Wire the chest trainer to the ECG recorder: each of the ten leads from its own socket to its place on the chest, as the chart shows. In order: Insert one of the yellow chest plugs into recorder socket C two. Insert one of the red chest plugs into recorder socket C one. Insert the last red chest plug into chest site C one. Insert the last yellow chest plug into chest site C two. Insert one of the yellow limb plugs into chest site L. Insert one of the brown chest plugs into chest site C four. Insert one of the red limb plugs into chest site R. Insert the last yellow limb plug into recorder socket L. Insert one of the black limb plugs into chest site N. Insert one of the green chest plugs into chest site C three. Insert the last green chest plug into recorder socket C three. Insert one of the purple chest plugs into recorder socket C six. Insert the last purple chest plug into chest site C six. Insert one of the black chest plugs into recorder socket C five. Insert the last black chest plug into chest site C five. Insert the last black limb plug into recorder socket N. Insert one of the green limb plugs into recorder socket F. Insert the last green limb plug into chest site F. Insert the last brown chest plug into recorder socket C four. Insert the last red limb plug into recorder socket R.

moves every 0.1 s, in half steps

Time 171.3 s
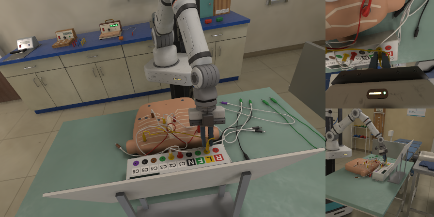C538 R523626352498593464600501496011e508510441

hold
hold
R500504502
R500508502
R500512502
R500514502
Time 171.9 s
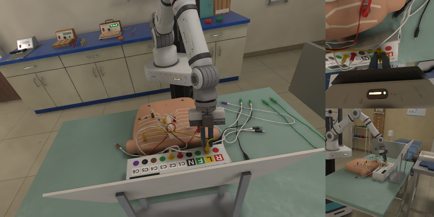C538 R523627352498593463600501496011e508511441

R500514502
R500514502
R500518502
R500520502
R500522502
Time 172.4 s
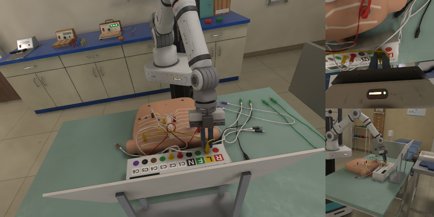C538 R523628352498593462600501496011e508511440

R500526502
R500526502
R500502498500500500500
R500502500502500500500
hold
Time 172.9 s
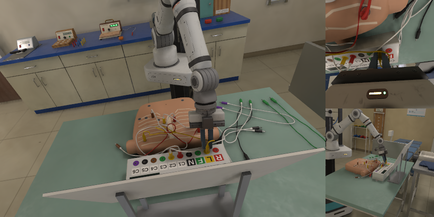C538 R523629352498593463600501496011e508511440

hold
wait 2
R500502500502500500510
R500502500502500500505
hold
hold
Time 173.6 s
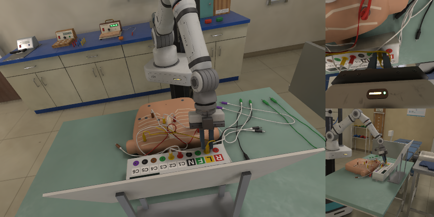C538 R523629352498593463600501496016e508512440

R502498500
R502486506
R500464514
R501432526
R503406536502500500500
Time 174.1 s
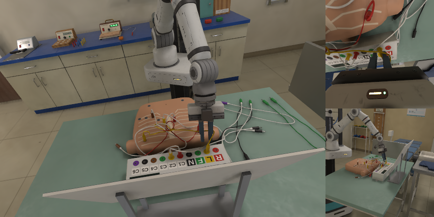C538 R523621355498593464600501496016e507507444

R509398542502494502500
R513406544504484504500
R519436540508468508500
R523474529514454512500
R529498523516444514500
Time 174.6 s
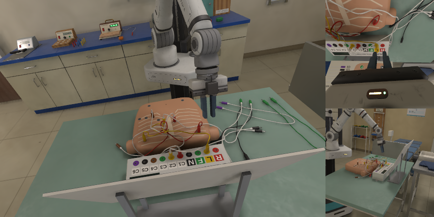C538 R527604365500595470597507522016e506496456

R531506523514440514500
R531508521514440512500
R531508521514438510500
R533506521514438506500
R533504523512436504500
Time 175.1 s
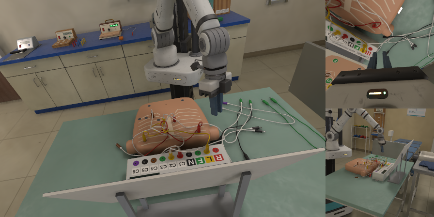C538 R535606370505598483571508570016e508498455

R535500523510436502500
R535500523510436500500
R535502523510436498500
R533504521510436496500
R533506521510436494500
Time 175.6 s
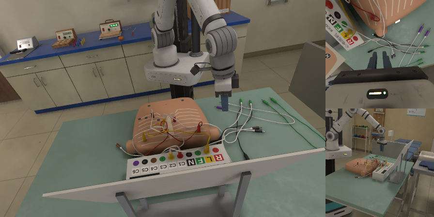C538 R543606375512599495528501596016e511500453

R531506521508436492500
R531510521508438490500
R529514521508438488500
R529518519508438486500
R526520517506438482500
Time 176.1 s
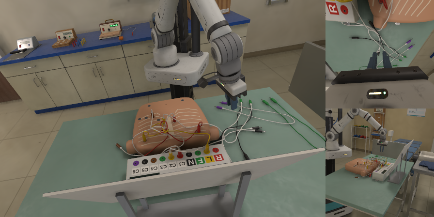C538 R552610381520597513467494594016e513504449

R524530517505440480500
R522540515503444480500
R518562514504458484500
R512584510502476490500
R504590504500490496500
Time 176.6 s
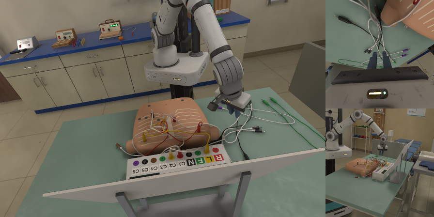C538 R556625384526593524435499576016e515513441

R500576502
R500546500
R500520500
hold
hold
hold
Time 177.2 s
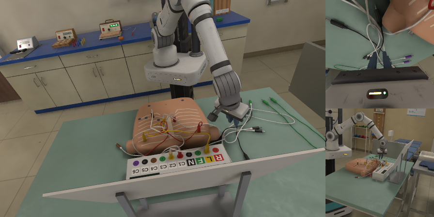C538 R556634384526594524435499576016e517518437

hold
R496506502500504502497
R490514502498506504500
R488518502496508504500
R488518500496508504500
R490516500496508504500
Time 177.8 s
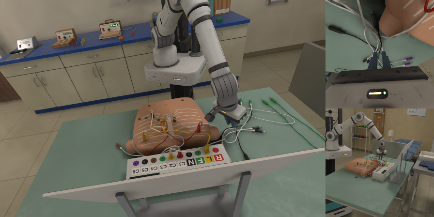C538 R554637385525595521439499579013e517518437

R490518500498508504500
R492516500498504502500
R494514500
R496512500
R498510500
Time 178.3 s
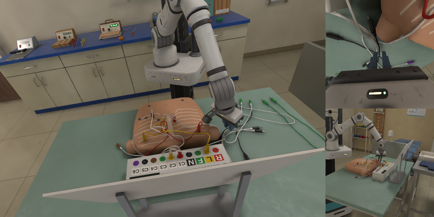C538 R552641385524595519441499581013e516519436

R498506500
R498504500
hold
hold
hold
R500500502500500500487
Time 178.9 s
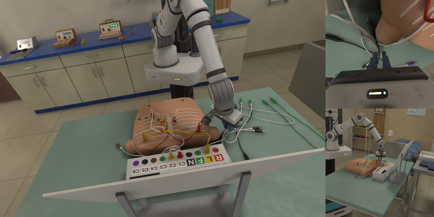C538 R552642385524595519441499581013e516520435

hold
hold
hold
hold
hold
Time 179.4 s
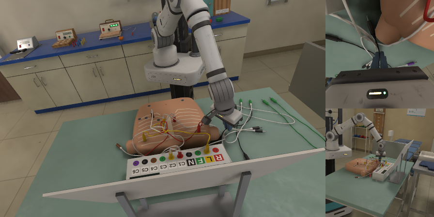C538 R552642385524595519441499581003e516520435

hold
hold
R502498500
R506496502
R510494506
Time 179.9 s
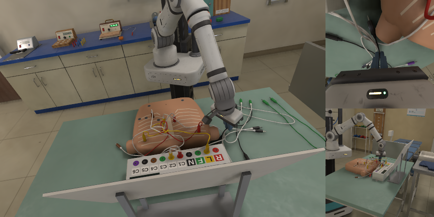C538 R553641385524595519441499581003e517520436

R510494508
R510494506
R510494506
R510494506
R510494506
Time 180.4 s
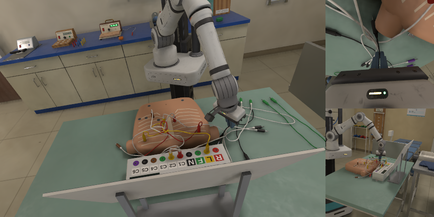C538 R555640387524595519441499581003e518519437

R510492506
R510492506
R508494506
R508496506
R510494504
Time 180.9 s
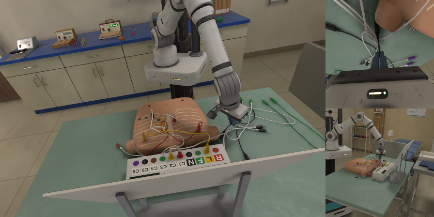C538 R557639388524595519441499581003e519517438

R510494506
R510494506
R510494506
R510494506
R510494506
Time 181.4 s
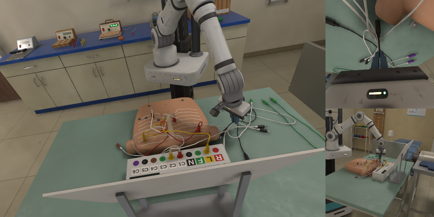C538 R560637389524595519441499581003e520516439

R510494506
R510492504
R510494506
R508496504
hold
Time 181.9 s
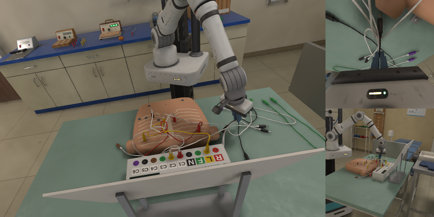C538 R562636390524595519441499581003e521516441

hold
hold
hold
R500496504498518504500
R500492508494534510500
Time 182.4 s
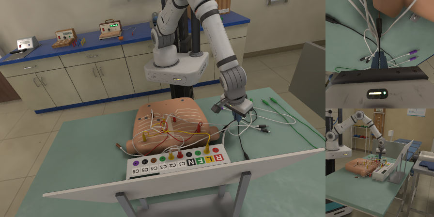C538 R562636391524596516448499585003e521515441

R500490510494540512500
R500492508494540512500
R498496506496540510500
R498496510496538510500
R498494510498536510500
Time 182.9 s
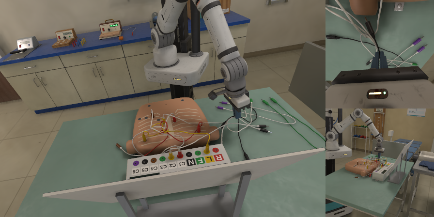C538 R562634393517598505480499598003e523510447

R496496508498536510500
R494498508500536510500
R494498510500538510500
R494498510500538510500
R492500508500538508500
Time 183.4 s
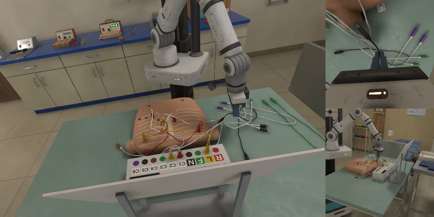C538 R560634395509600500513499599003e524507450

R490502510502538508500
R490502510502540508500
R492502510502540508500
R492502510502538508500
R490504510504538506500
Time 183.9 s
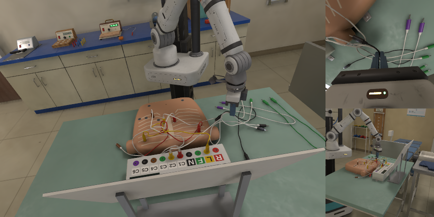C538 R558634398502600500546499589003e525507451

R490506510504536504500
R490508510502536504500
R490508508500534502500
R490508508500532502500
R490510508500530500500
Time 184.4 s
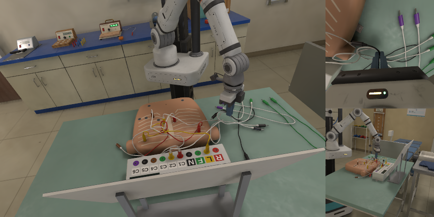C538 R556636400500600501571499571003e526507451

R494512506500526500500
R496512504500522500500
R496512502502518500500
R498514502500516500500
R500516500500514500500
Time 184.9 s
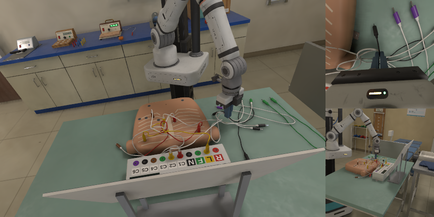C538 R555640401500600501582499557003e526508450

R502516500500510500500
R502516496500508500500
R504516494500506500500
R506518492500504500500
R508518492
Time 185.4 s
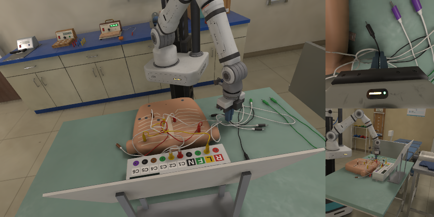C538 R556644399500600502585499552003e527511447

R510518490500502500500
R510518488
R506512492
R502504496
hold
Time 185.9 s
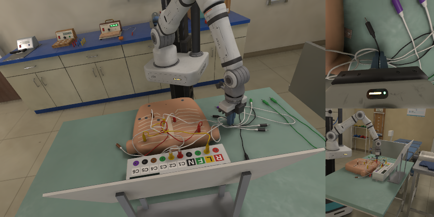C538 R557647397500600502586499551003e529515445

hold
hold
hold
hold
hold
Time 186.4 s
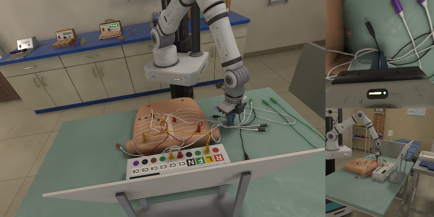C538 R557647397500600502586499551003e529515445

hold
hold
hold
hold
hold
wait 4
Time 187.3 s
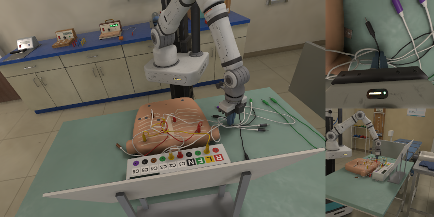C538 R557647397500600502586499551003e529515445

hold
hold
hold
hold
R500500500500500500524
hold
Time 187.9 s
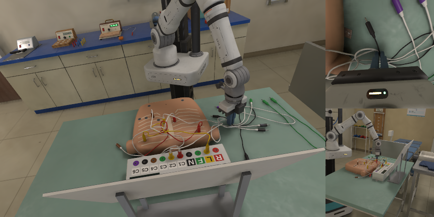C538 R557647397500600502586499551009e529515445

hold
hold
hold
hold
R500496500502500502500
